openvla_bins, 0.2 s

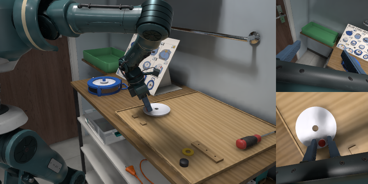R 42 61 965, 37 82 44, 22 38 -90, 28. L -593 -429 1172, 58 8 81, 78 25 -58, 110. Base. Camera 459, 0 -93 -38

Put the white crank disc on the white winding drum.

128 128 128 128 128 128 1 128 128 128 128 128 128 255 128 128 128
